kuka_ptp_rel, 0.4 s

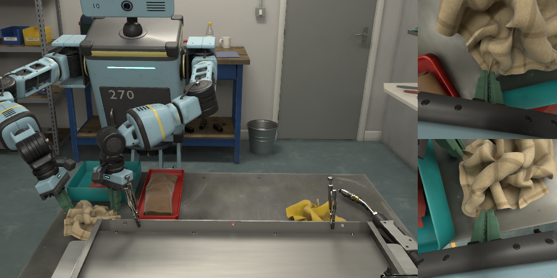R joints 105 28 -104 72 -72 57 -53, 581 -112 15, 0 39 -92, 100 1 0, 2. L joints 106 7 -103 67 -91 75 -147, 553 17 14, 1 0 -100, -48 -88 0, 2. Torso joints 447. Base. Camera 1644 324 659, -93 -3 -36, -3 100 1

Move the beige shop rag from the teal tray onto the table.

R: PTP_REL {A1 5.04, A2 2.01, A3 -2.00, A4 5.00, A5 0.16, A6 -0.23, A7 7.98}
R: GRIP(4.7)
L: PTP_REL {A1 3.38, A2 1.83, A3 1.65, A4 3.12, A5 1.78, A6 3.03, A7 0.65}
L: GRIP(0.0)
